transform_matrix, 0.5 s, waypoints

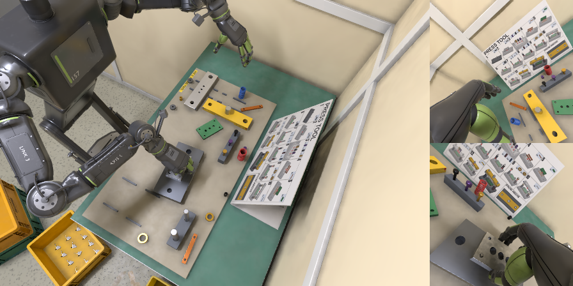R 487 -80 77, -1 0 -100, 99 11 -1, 51, tips 15 13 125, 25 79 125, 7 79 126, -10 43 56, -22 42 51. L 488 291 292, 0 0 -100, -100 0 0, 96, tips 15 12 123, 21 -106 124, 4 -106 125, -13 -107 122, -28 -104 102. Base. Camera 719 -380 972, -16 44 -88, 89 46 7
right matrix: -0.107 0.994 -0.010 0.487 0.994 0.108 0.001 -0.080 0.002 -0.010 -1.000 0.077; gripper: 0.051; thumb: 0.015 0.013 0.125; index: 0.025 0.079 0.125; middle: 0.007 0.079 0.126; ring: -0.010 0.043 0.056; little: -0.022 0.042 0.051
left matrix: 0.002 -1.000 -0.001 0.488 -1.000 -0.002 -0.001 0.291 0.001 0.001 -1.000 0.292; gripper: 0.096; thumb: 0.015 0.012 0.123; index: 0.021 -0.106 0.124; middle: 0.004 -0.106 0.125; ring: -0.013 -0.107 0.122; little: -0.028 -0.104 0.102
base: 0.000 0.000 0.000

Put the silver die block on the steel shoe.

right matrix: -0.111 0.994 -0.010 0.487 0.994 0.111 0.001 -0.079 0.002 -0.010 -1.000 0.064; gripper: 0.037; thumb: 0.018 0.059 0.110; index: 0.023 0.055 0.120; middle: 0.005 0.056 0.118; little: -0.021 0.041 0.051
left matrix: 0.002 -1.000 0.001 0.487 -1.000 -0.002 -0.002 0.291 0.002 -0.001 -1.000 0.292
